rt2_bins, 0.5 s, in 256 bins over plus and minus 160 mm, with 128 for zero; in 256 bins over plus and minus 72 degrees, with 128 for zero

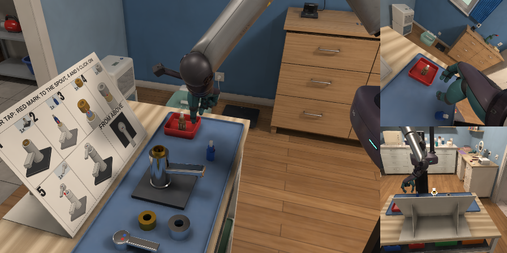R 525 -170 115, 8 -7 -99, -21 -98 5, 32, tips 15 23 124, 24 70 125, 6 70 126, -10 40 66, -22 39 60. Base. Camera 478 631 614, 7 -83 -56, -100 -8 0

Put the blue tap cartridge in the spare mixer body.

0 104 165 114 129 134 128 171 128 128 128 128 128 128 128 128 128 128 128 128 128 128 128 128 128 128
